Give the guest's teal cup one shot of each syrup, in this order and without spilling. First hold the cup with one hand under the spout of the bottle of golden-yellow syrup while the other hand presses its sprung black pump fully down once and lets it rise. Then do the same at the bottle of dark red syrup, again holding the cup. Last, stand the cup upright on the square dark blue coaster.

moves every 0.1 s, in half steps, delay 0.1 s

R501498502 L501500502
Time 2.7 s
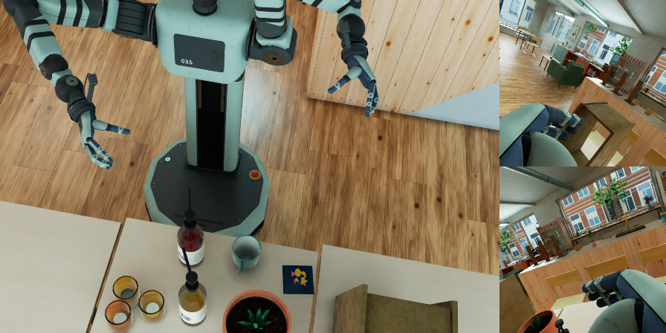C557 R435816472591527468468494405081t513490603i518589604m503590605r489590602e365794572 L574784489447526419416495554081t513510603i518411604m503411605r489410602e524748558

Lt500501500i500498500
Lt500507497i500492496m500495498r500498499
Lt500514493i500486492m500490494r500492496
Lt499517489i500481487m500482488r500488493
Lt500515488i500485489m500487490r500482488
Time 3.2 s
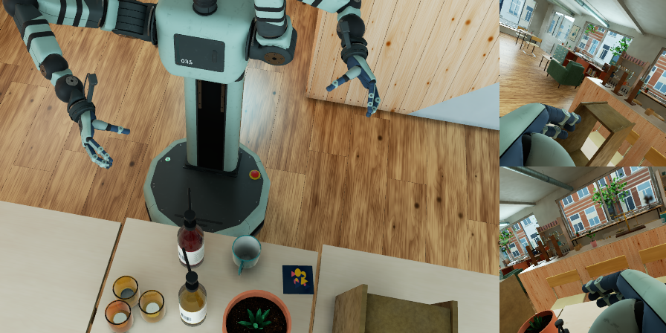C557 R435816472591527468468494405081t513490603i518589604m503590605r489590602e365794572 L574784489447526419416495554081t513519599i518403601m503404602r489405600e524748558

Lt499509492i500490491m500491493r500487490
Lt501504495m500494495
Lr500497496
Lr500498498
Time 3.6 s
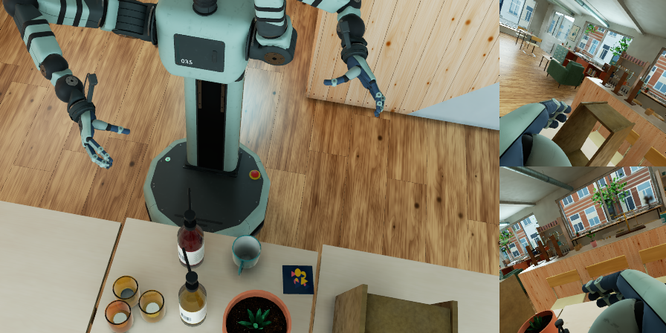C557 R435816472591527468468494405081t513490603i518589604m503590605r489590602e365794572 L574784489447526419416495554081t513531590i518390590m503391592r489390589e524748558

Rt506503501i500503499m500501500
Rt531522501i501508497m500508499r500503499
Rt549548489i503521488m500519496r499511496
Rt543570472i504527481m500530487r497524487
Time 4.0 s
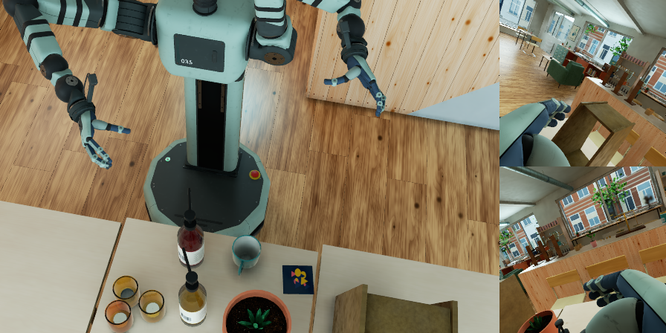C557 R435816472591527468468494405081t531500605i518593602m503594605r489591602e365794572 L574784489447526419416495554081t513531589i518390590m503389591r489389588e524748558

Rt511576460i504523481m500529483r496526483
Rt489555468i502514486m500516489
Ri501503497m501508493r499507493
Rt488509496i499499501
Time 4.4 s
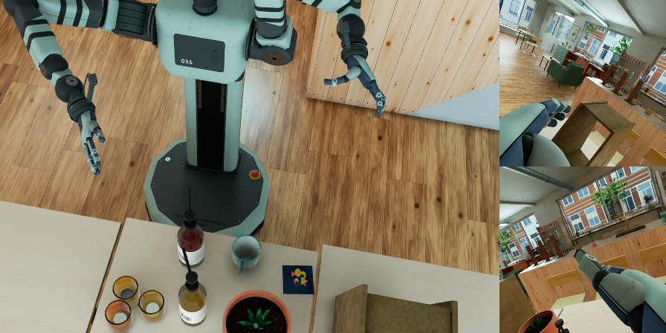C557 R435816472591527468468494405029t557580566i522618584m503625590r486618585e365794572 L574784489447526419416495554081t513531589i518390590m503389591r489389588e524748558

Rt495496504i494479516m500481512r500491508
Rt493482510i492451523m499440514r502457517
Rt485470509i494433517m501416487r505424498
Rt475463501i498445506m502433463r506427465
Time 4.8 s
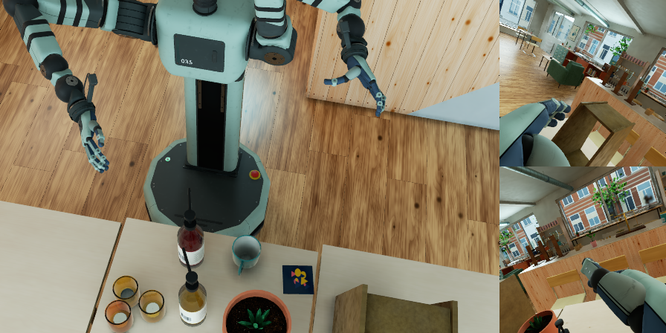C557 R435816472591527468468494405000t545574572i515587604m503587605r487593600e365794572 L574784489447526419416495554081t513531589i518390590m503389591r489389588e524748558

Rt477470495i500469499r503458456
Rt484481494i500488498m501493482r501489472
Rt493491497m500498494r501499492
Rm500500496r500500496
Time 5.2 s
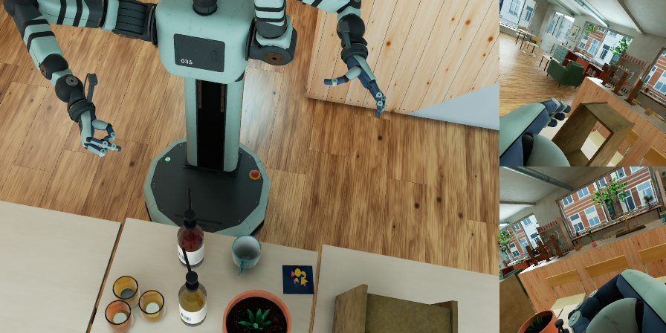C557 R435816472591527468468494405000t521541569i514545606m505537566r492534559e365794572 L574784489447526419416495554081t513531589i518390590m503389591r489389588e524748558

R504500499499500502500t498497499i501496499 L504504495
R509502497500500506500t498498499 L507514485502502499500
R513504491499498510500 L511528472504504499500
R519504487500498515500 L515540458506504500500
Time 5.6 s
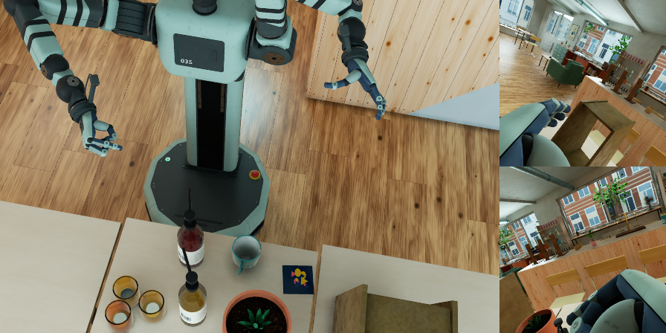C557 R436816471590530468468493405000t518538568i515541605m505537563r492534556e365793571 L575786486446527420416495554081t513531589i518390590m503389591r489389588e526749557

R525508480500498521500 L514556448507504498500
R530510478499498525500 L512568439507504498500
R533512474498498527500 L508578438507504498500
R535512473500498529500 L503584440507504496500e538524436
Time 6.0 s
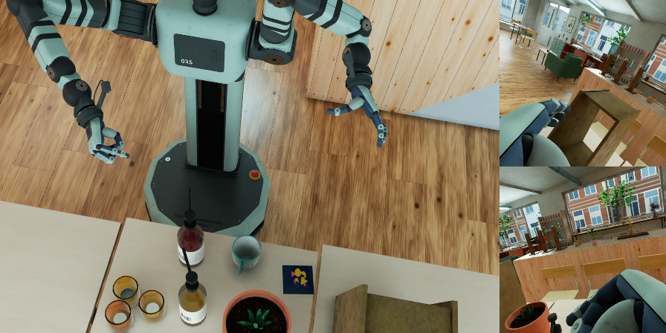C557 R441819467585543469472488405000t518537568i515541605m505537563r492534556e370787565 L577799474444532424418493557081t513531589i518390590m503389591r489389588e533750546

R535512473500498529500 L495586446506504495500e541526446
R537512474497496530500 L487590454501506496500
R537514474497496530500 L480594463501508498500
R537516474497498530500 L476598468500510500500e561540450
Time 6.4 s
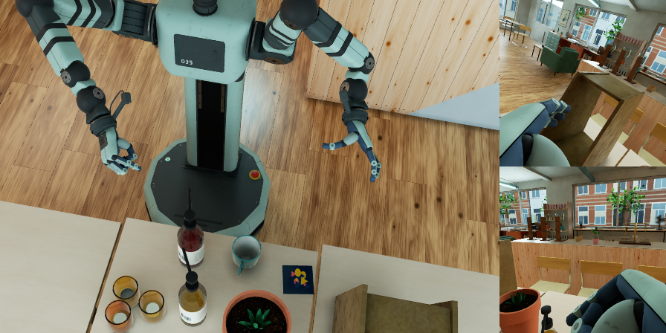C557 R449823460574561471478481404000t518537568i515541605m505537563r492534556e380779556 L575819463442536427421493560081t513531589i518390590m503389591r489389588e542756533

R537516474497498530500 L471596477498508499500e568542460
R539516474497498530500 L465598483499508498500e567550459
R537516476497498530500 L461596490499508498500e569556464
R537518476497498530500 L456594493499506498500e565566463
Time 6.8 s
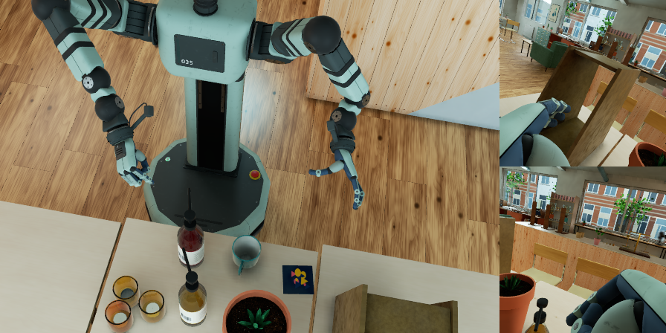C557 R457827454559576471485475404000t518537568i515541605m505537563r492534556e392773547 L568840457437536431425495566081t513531589i518390590m503389591r489389588e557765524

R537518476497498530500 L453594496499506498500e567574466
R537518476497498530500 L450596500e564584467
R538518478497498530500 L449594503501504498500e564594475
R537518480495498530500 L448592507501506498500e555600477
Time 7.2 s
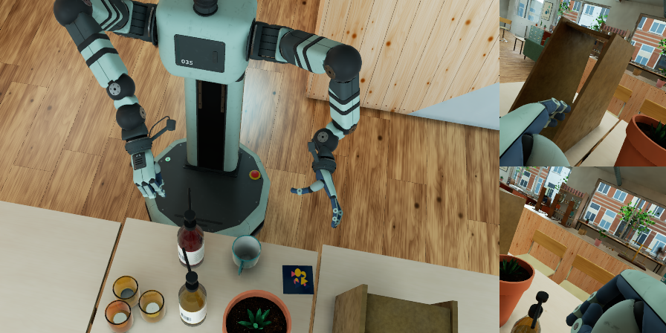C557 R464832448540587471493471405000t518537568i515541605m505537563r492534556e407769540 L557861456435537433427496569081t513531589i518390590m503389591r489389588e572781517

R537518482495498530500 L446590513501506496500e548608481
R535520479495498530500 L442592518503504497500e547616491
R535520481496498528500 L443588523503504497500e540618499
R532518485496500526500 L446582528504504495500e526614504
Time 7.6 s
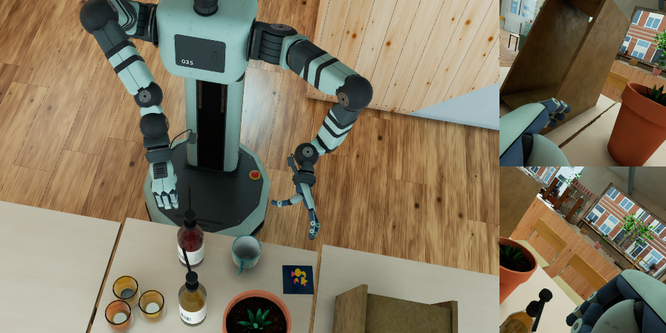C557 R472837443521593468502467405000t518537568i515541605m505537563r492534556e423769535 L545881458434539436430497571081t513531589i518390590m503389591r489389588e583805513

R526514489496500522500 L451568529502504494500e508602502
R519512491497498518500 L458556529499504496500e499586502
R514508494498498514500 L465544525499504498500e498570506
R511506497497500510500 L477530520e496552507
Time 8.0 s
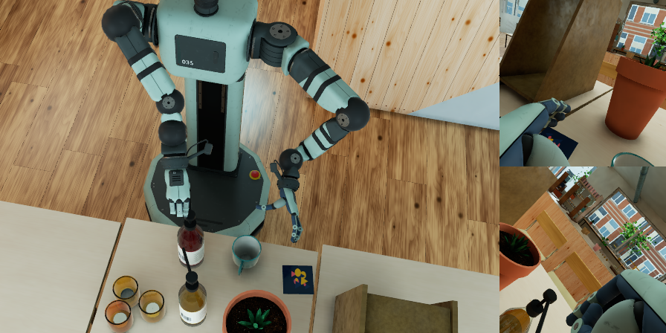C557 R478840439506594467508466406000t518537568i515541605m505537563r492534556e436771532 L536896463434542438431499573081t513531589i518390590m503389591r489389588e586827514

R506504500 L487516515e498530506
R501500502499500502500 L493506508500500500500e499512502
Le501504502
hold
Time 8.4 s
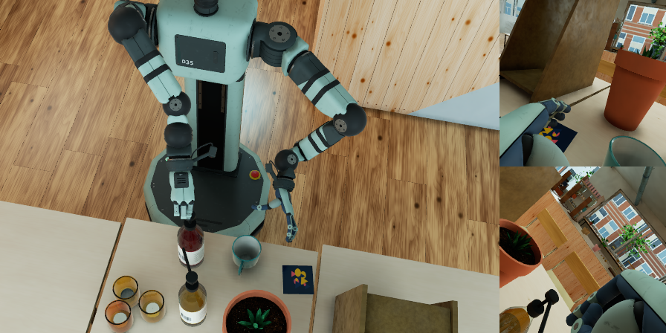C557 R479841439503594466509466406000t518537568i515541605m505537563r492534556e440773532 L534899465434542438432499573081t513531589i518390590m503389591r489389588e586835515

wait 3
L497498503
R496496505 L496496505
hold
hold
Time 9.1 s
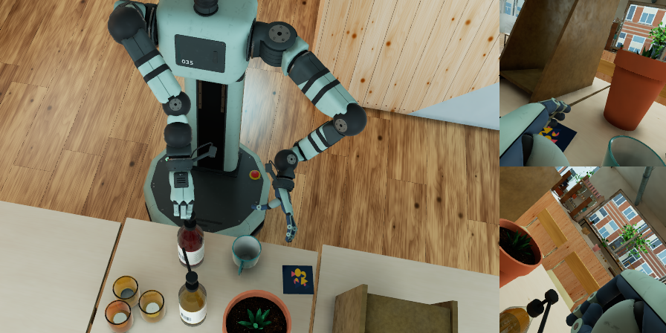C557 R479841439503594466509466406000t518537568i515541605m505537563r492534556e440772532 L534899465434542438432499573081t513531589i518390590m503389591r489389588e586835516

hold
L498498501t499500500i500501500r500501501
L491504495e496506499
L481512486m500501501e498514501
L473520477e490520497
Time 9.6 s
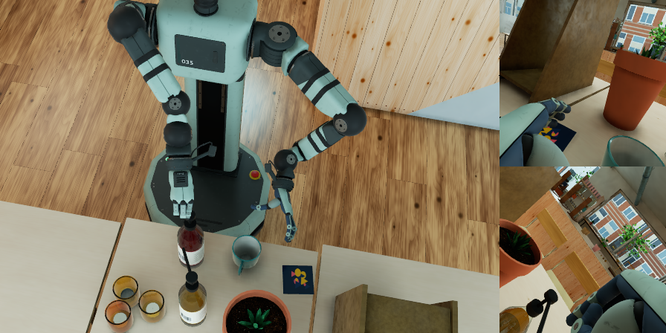C557 R479840439503594466509466406000t518537568i515541605m505537563r492534556e440772532 L533899465434542438432499573081t513531589i518390590m503389591r489390588e586836516

L468524467499500498500
L462528461
L458530460t500499502i500501501m500502501r500502502
L462526466t500496505i500504504m500505504r500505504
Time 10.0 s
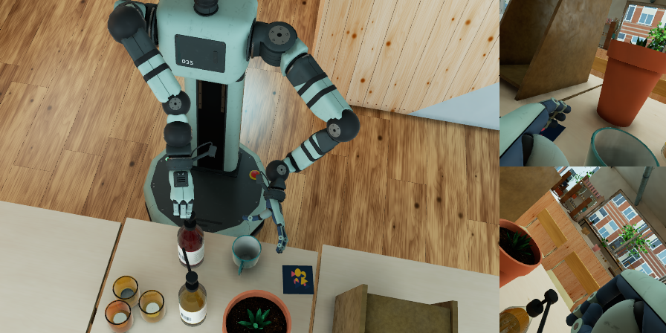C557 R479840439503594466509466406000t518537568i515541605m505537563r492534556e440772532 L527905458434542438432500573081t512531589i518391590m503390591r489390588e581840513

L470522474r500505504
L479516481t500496503i500505504m500504504r500505503
L485510487i500504503m500503503r500503502
L490504493t500498501
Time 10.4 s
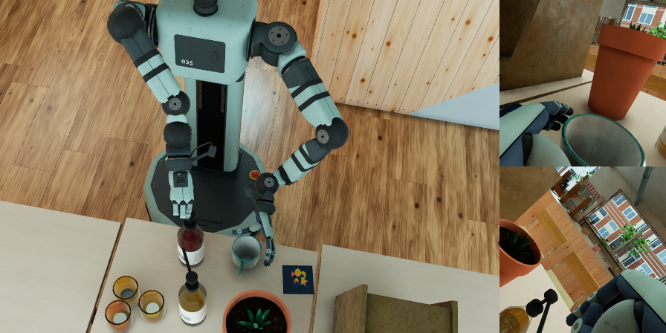C557 R479840439503594466509466406000t518537568i515541605m505537563r492534556e440772532 L520910451434542438432500573081t512527594i518395594m503395595r489395593e574843509

Lt500498502
Lt500498501i500503502m500502501
Lt500501500i500501500m500500499
L499498504t501500500i500502501m500502501r500501501
Lt500497502i500504503m500505503r500504503
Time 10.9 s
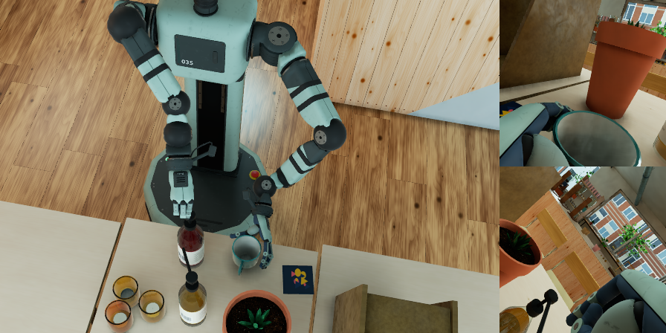C557 R479840439503594466509466406000t518537568i515541605m505537563r492534556e440772532 L519911450434542438432500573081t512524595i518399597m503398598r489397594e573844509

Lt500496503
Lt500495503i500504503m500505503r500505503
Li500506503m500504503r500505503
Lt500497501i500506503m500504503r500505503
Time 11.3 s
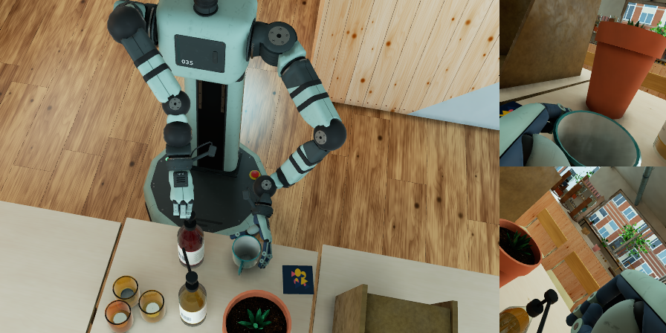C557 R479840439503594466509466406000t518537568i515541605m505537563r492534556e440772532 L519911450434542438432500573081t513521598i517402599m503402600r490401597e573844509

Lt500497501i500505503m500504503r500504503
Lt500497502i500504503m500505503r500504503
Lt500497502i500504502m500506502r500505503
Lt500497502i500501500m500506501r500506502
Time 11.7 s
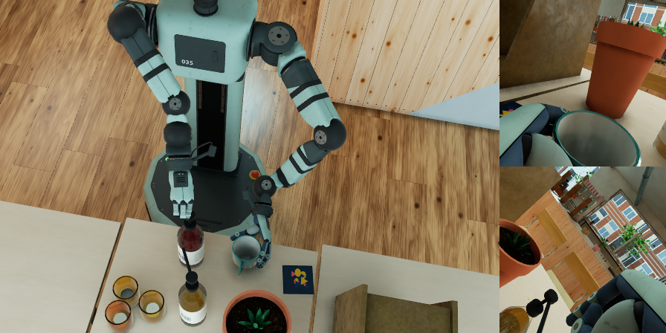C557 R479840439503594466509466406000t518537568i515541605m505537563r492534556e440772532 L519911450434542438432500573081t513517600i517408603m503407604r490406600e573844509

Lt500496502m500505500r500506501
Lt500495502m500505500r500505500
Lt500495502m500505500r500505500
Lt500495502m500506500r500505500
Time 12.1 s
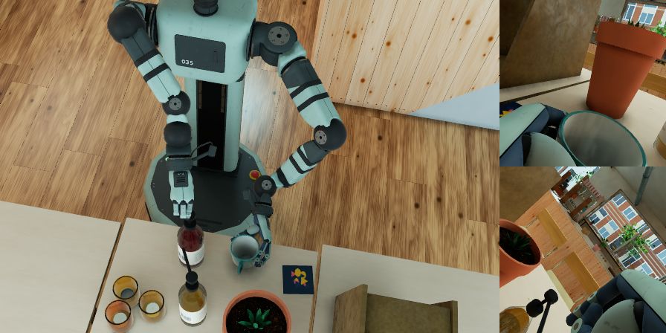C557 R479840439503594466509466406000t518537568i515541605m505537563r492534556e440772532 L519911450434542438432500573081t513513602i517412604m503414605r490413602e574844509

Lt500501500m500506500r500505500
Lm500505500r500505500
Lm500505501r500505500
Lt500499500i500499499m500501500r500502500
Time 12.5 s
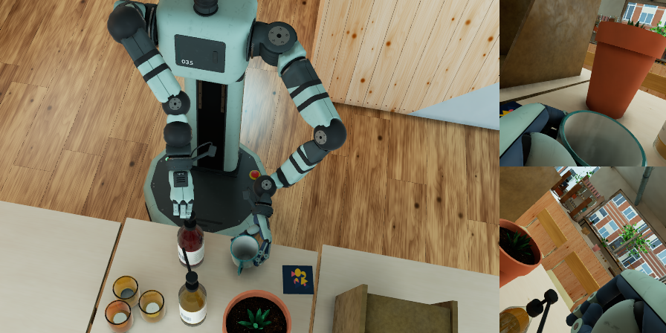C557 R479840439503594466509466406000t518537568i515541605m505537563r492534556e440772532 L519911450434542438432500573081t513513602i517411604m503421605r490419602e574844509

Lt500489503i500505502m500502500
Lt500481505i500509503m500504500
Lt500476504i500512503m500507500
hold
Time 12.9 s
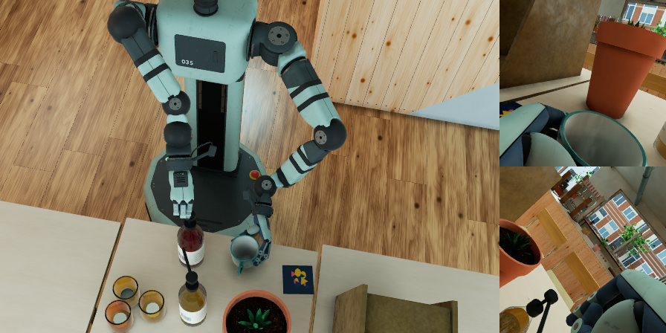C557 R479840439503594466509466406000t518537568i515541605m505537563r492534556e440772532 L519911450434542438432500573079t513509604i517414605m503421605r490422602e574844509

Lt500477503i500511502m500510499r500502500
hold
Lm500510499
L499496502t499478503i500507501m500511499r500504500
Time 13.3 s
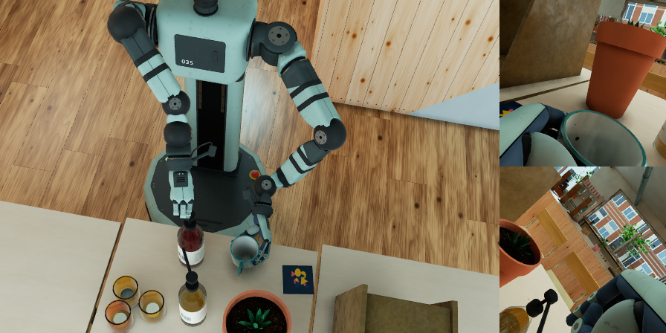C557 R479840439503594466509466406000t518537568i515541605m505537563r492534556e440772532 L519911450434542438432500573074t513507604i517418606m503422605r490422602e574844509

L499486502
L499474502
L497464503
L499458504
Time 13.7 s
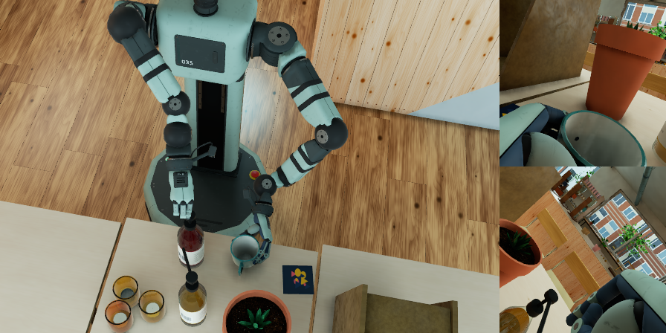C557 R479841439503594466509466406000t518537568i515541605m505537563r492534556e440772532 L519909450434543438432500573074t512507604i517419606m503422605r490423602e575842509

L499460504
L499470502
hold
hold
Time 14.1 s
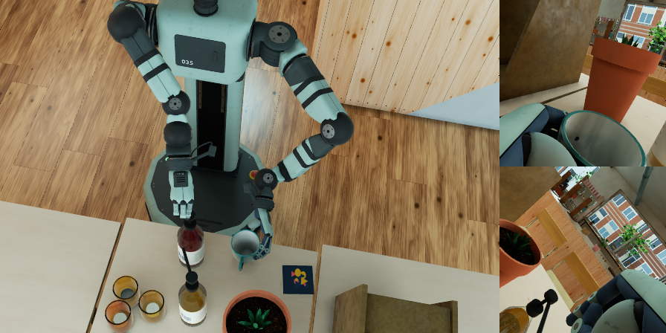C557 R479840439503594466509466406000t518537568i515541605m505537563r492534556e440772532 L519902450434543438432500573074t512507604i517419606m503422605r490423602e577837509

L499496504
hold
L497496503
R499500498499502498500 L494492500499504502500
R499502489499502496500 L487484494499508502500t500479503i500505501
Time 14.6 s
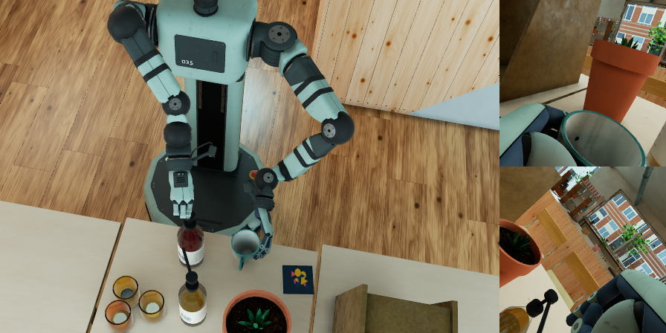C557 R479840439503594466509466406000t518537568i515541605m505537563r492534556e440772532 L519901450434542438432500573074t512507604i517419606m503422605r490423602e578837509

R501506484500504494500 L483478488499512504500
R500508479498506493500 L476472484498516506500
R500510473498506491500 L469464478498520508500
R502508467499506489500 L464458473498524508500
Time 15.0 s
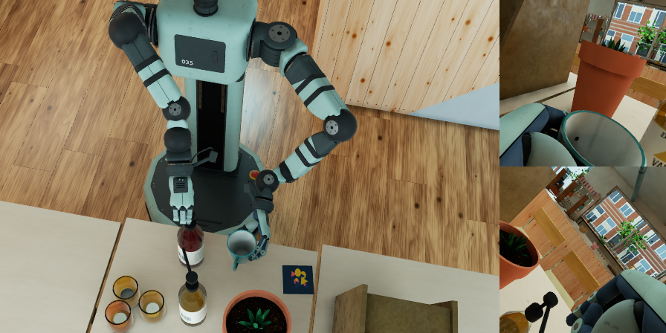C557 R479842435506594465505465406000t518537568i515541605m505537563r492534556e440775529 L516897447427540444438499579074t512507604i517419606m503422605r489423602e579833509

R503512461498508487500 L457454468498526506500
R504514457496510484500 L452450467499528504500
R504516453496510484500 L446448465499530502500
R505516449496510484500 L443450462498530499500
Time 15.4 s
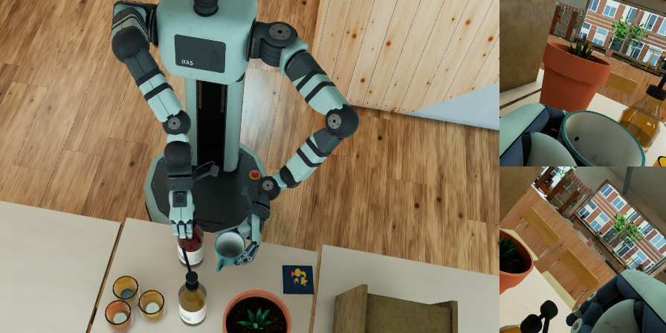C557 R480845426512592464496464407000t518537568i515541605m505537563r492534556e442783524 L506888440416536459455497589074t512507604i517419606m503422605r489423602e578827508

R504516453498510485500 L436462462498528499500e465486479
R503516457498510487500 L431472465500524500500
R503514463498508487500 L432484477500516500500
R502512471497506489500 L434490491498510499500
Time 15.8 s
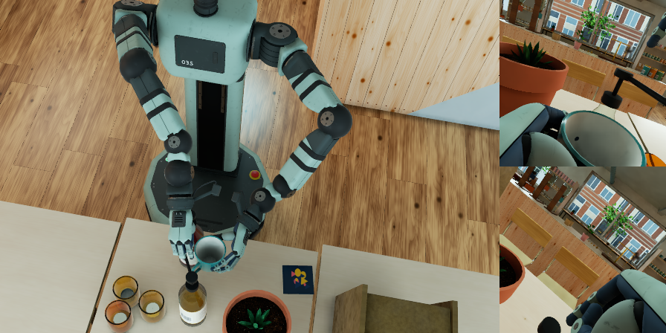C557 R482849415519590462485464408000t518537568i515541605m505537563r492534556e447796519 L493880432409535477474497597074t512507604i517419606m503422605r489423602e571822503

R500512479498506493500 L446498500501508498500
R500512487497504495500 L453496503500506500500
R501512498 L465496504
R497510503499502498500 L476498503
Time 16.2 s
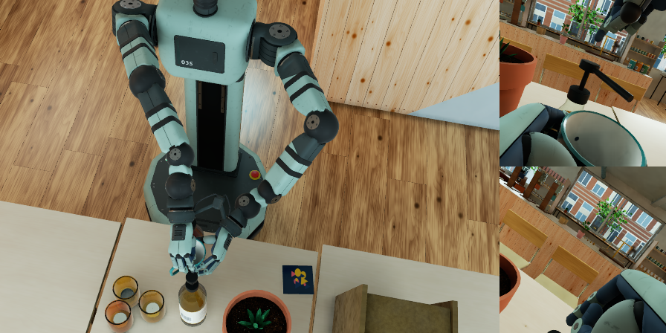C557 R483852409523589460479464409000t518537568i515541605m505537563r492534556e451807517 L480880431408536483481497598074t512507604i517419606m503422605r489423602e563823500

L487496502
L495496503500502500500t499480503i501505501m501511500r500504501
hold
hold
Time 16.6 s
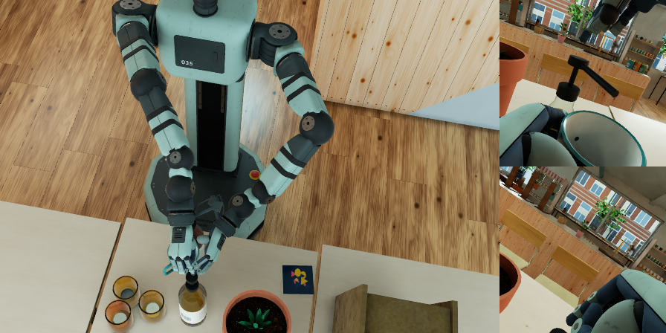C557 R483854408524588459478464409000t518537568i515541605m505537563r492534556e452809517 L477880431408536484481497598074t512507604i517419606m503422605r489423602e561823499

L499498504t500480503i500504501r500503500
hold
R495498509
hold
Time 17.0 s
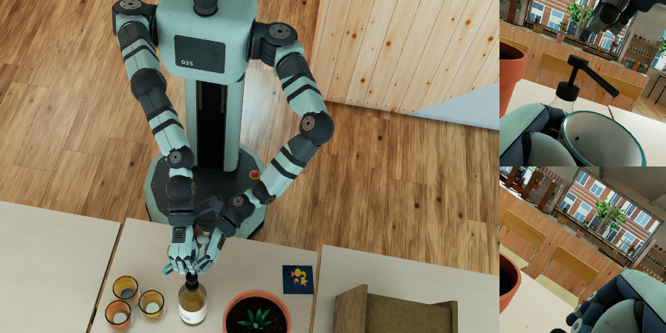C557 R483854408524588459478464409000t518537568i515541605m505537563r492534556e452809517 L477880431408536484482497598075t511507604i517418606m503421606r489422602e561823499

R497498510
hold
Lt501481503
hold
R494502507
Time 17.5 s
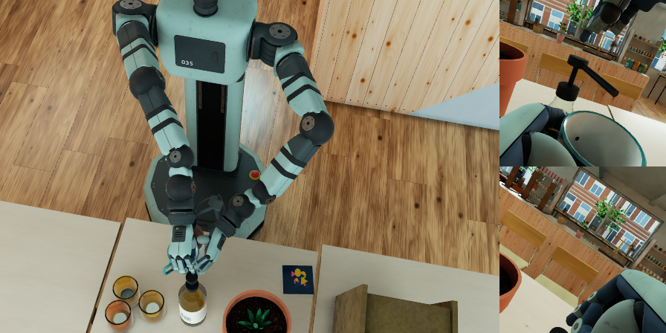C557 R483854409524588459478464409000t518537568i515541605m505537563r492534556e451807517 L477880431408536484482497598075t512507604i517418606m503421606r489422602e561823499

R494512507
R493520508499498502500
R493524508
R494524507
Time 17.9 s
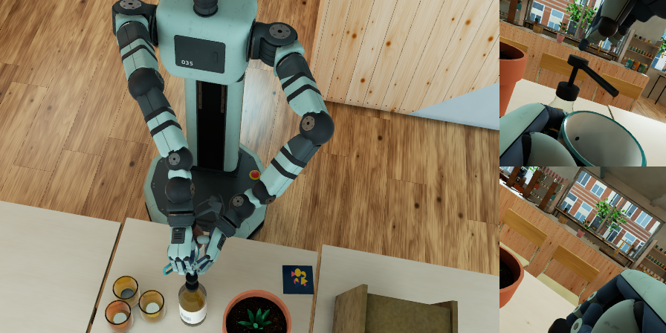C557 R482857409523588459479464409000t518537568i515541605m505537563r492534556e450808517 L477880431408536484482497598075t512507604i517418606m503421606r489423602e561823499

R496524507
R496524507
R495532509
R496532507
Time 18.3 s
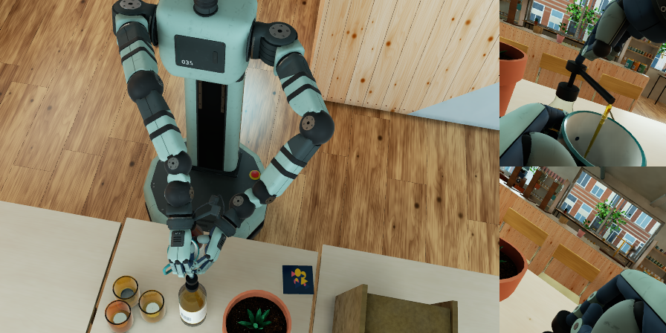C557 R482862409523588459479463409000t518537568i515541605m505537563r492534556e449810516 L477880431408536484482497598075t512507604i517418606m503421606r489423602e561823499

R496532507 Lt502481503
R496528507i499498499
hold
hold
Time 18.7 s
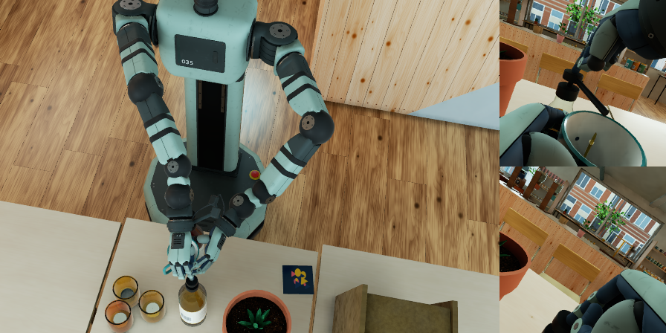C557 R482865410524588458479462410000t518537568i514542605m505537563r492534556e449813516 L477880431408536484482497598075t513507604i517418606m503421606r489423602e561823499

hold
Ri500497499
Ri500496499
hold
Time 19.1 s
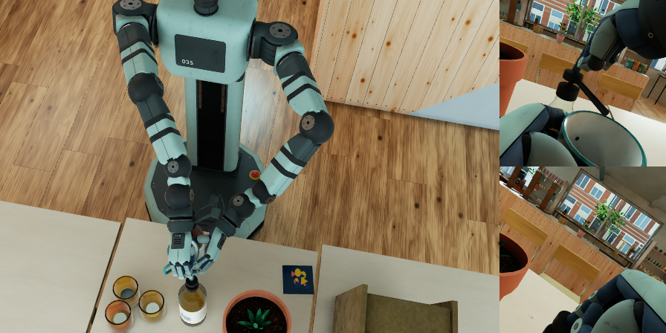C557 R482865410524588458479462410000t518537568i514542605m505537563r492534556e449813516 L477880431408536484482497598075t513507604i517418606m503421606r489423602e560823499

hold
Lt500482503r500504501
R496516507i500496499
R496506507
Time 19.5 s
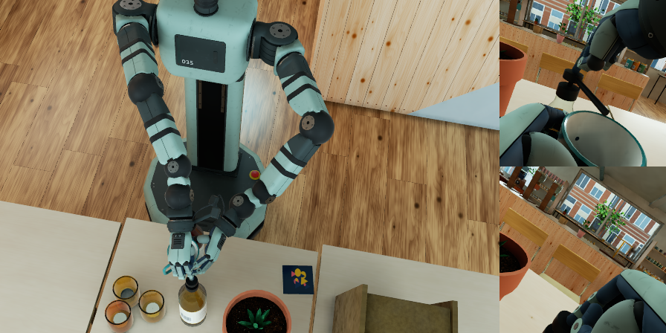C557 R482865409524588458479462410000t518537568i514541605m505537563r492534556e449813516 L477880431408536484482497598075t513507604i517418606m503422606r489423603e560823499

R496492507 Lt499482503i500504501r500502500
R496480505i500495498
R496474505
R498468506i500496499
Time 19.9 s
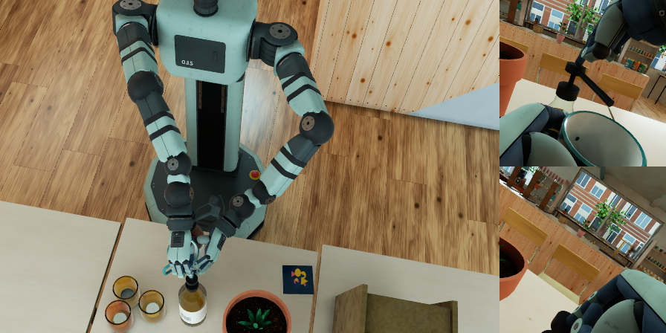C557 R481861409523588459479463409000t518537568i514540604m505537563r492534556e449811516 L477880431408536484482497598075t512508604i517417606m503422606r489423603e561823499

R500466508i500496499
R500468506i500499500
R498472506i500501500 L499496504
R498484506i500503501
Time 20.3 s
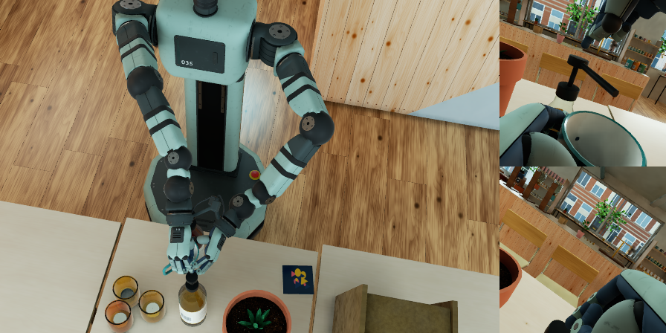C557 R482855409523588459479464409000t518537568i515538604m505537563r492534556e450807517 L477880431408536484482497598076t512508604i517417606m503422606r489423603e561823499

Ri500501500
hold
Ri500501500
R498496506 L501496502
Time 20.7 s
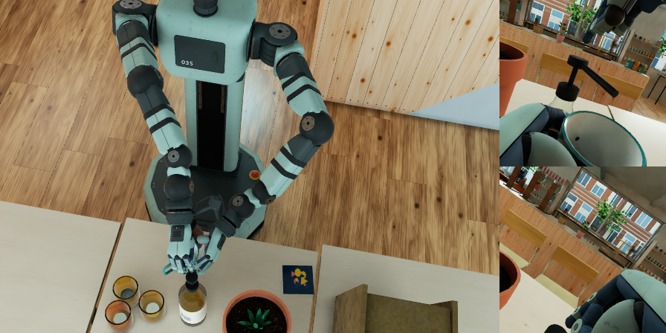C557 R482854409523588459479464409000t518537567i515538604m505537563r492534556e450806517 L477880431408536484482497598076t512508604i517417606m503422606r489423603e561823499

R498490508 L511496505
R497484510500498500500 L525496508498502499500
R495486515498494501500 L539498508
R495490524495490503500 L549498511500502500500
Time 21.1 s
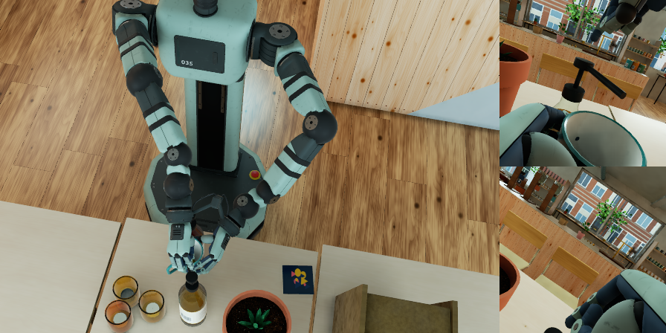C557 R482852410524588460480464409000t518537567i515538604m505537563r492534556e449805517 L481880431408536484482498598076t512508604i517417606m503422606r489423603e563823499

R493492529495486503500 L559496520500504500500
R494494534495482503500 L566498530498506499500
R495496538493480504500 L566496545498506499500
R494498540492478506500 L564498557500506500500
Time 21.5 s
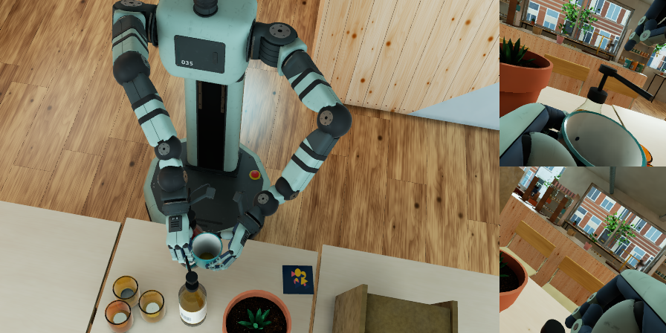C557 R481851415526587459491459409000t518537567i515538604m505537563r492534556e442796518 L494880436408536487485498599075t512508604i517417606m503422606r489423603e572821504

R494498540493476504500 L557498567500506500500t502482503i499505501r501503500e560502543
R494498542493476504500e459482504 L549498573500506500500
R493500544493476504500 L539498579
R494498542493476504500 L525498583498504499500
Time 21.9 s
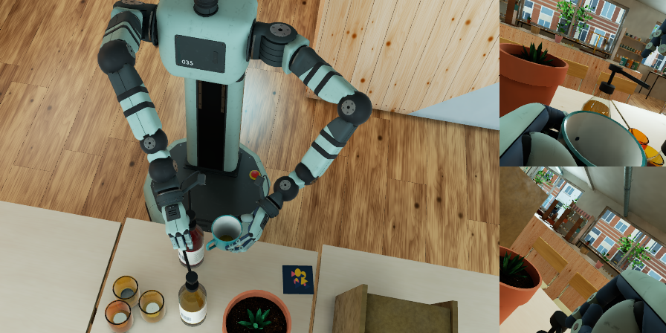C557 R481851424530586458509454412000t518537567i515538604m505537563r492534556e433789520 L506880451407536491489498599075t513507604i516418606m503422606r489423603e586820513

R494498542492476506500 L505498587
R496498541490476505500 L483498585500500500500
R494500540493476504500 L459498573500496500500
R492500539493476504500 L437500563500492500500t499482503i501504501
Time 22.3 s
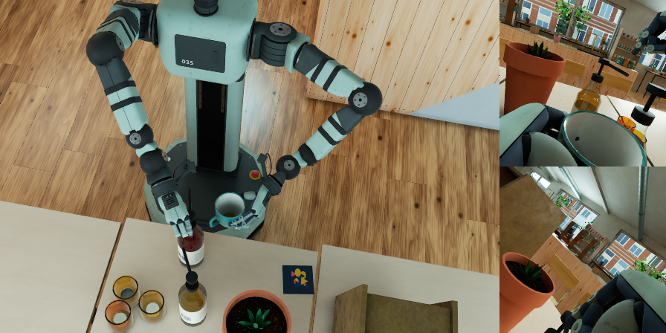C557 R480851432534584458526449418000t518537567i515538604m505537563r492534556e426785523 L506880469407536491490499599075t513507604i516418606m503422606r490423603e594820522

R492500539493476504500 L421500547499486502500
R494500540492476506500 L419500534499480502500
R496498541492476506500 L429498522500474500500
R496498541493476504500 L444498512500472500500
